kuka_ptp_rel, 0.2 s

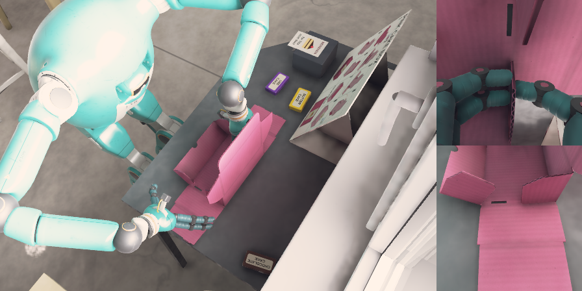R joints 75 96 -61 105 147 -51 5, 478 -241 66, 5 77 -63, 100 -6 1, 126, tips 0 -102 126, 12 102 129, -12 102 129. L joints 121 46 -92 101 82 -73 -11, 532 36 28, 20 1 -98, 8 100 3, 0, tips 0 10 128, 12 -5 130, -12 -5 130. Torso joints 343. Base. Camera 916 -529 1185, -35 38 -86, 84 53 -11

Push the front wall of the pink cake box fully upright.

R: PTP_REL {A1 -2.99, A2 -3.19, A3 0.35, A4 -0.13, A5 2.19, A6 3.65, A7 -3.33}
L: GRIP(0.1)
